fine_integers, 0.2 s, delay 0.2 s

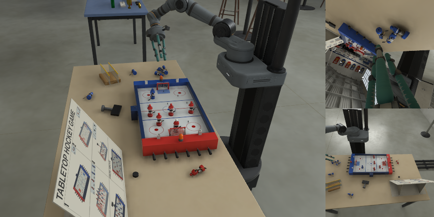R 436 -249 98, -2 79 -61, -14 -61 -78, 34. Base. Camera 723 1248 739, -16 -82 -55, -98 19 1
43599,-24867,9780,-22272,1429,1044,3390,0,0,0

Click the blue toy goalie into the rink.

43092,-26346,6696,-21618,-1121,807,3391,1,3,0
